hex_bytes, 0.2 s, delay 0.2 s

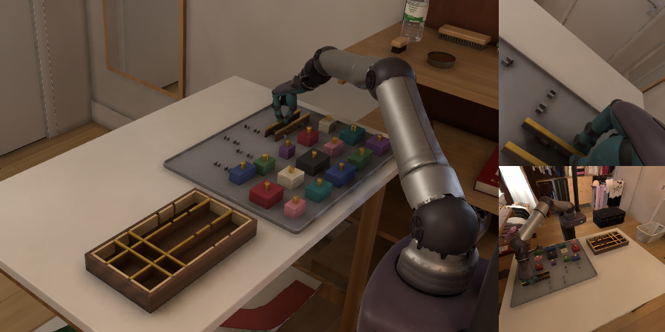R 147 846 1618, 0 100 0, -78 0 62, 1, tips 15 36 124, 23 52 126, 6 53 125, -10 40 64, -21 39 57. Base. Camera 880, 3 53 85, 100 -6 0

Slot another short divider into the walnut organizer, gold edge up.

85D7EC64B8038047E6FFF8008008008008008008008008008018007E97FD8027F1800800800
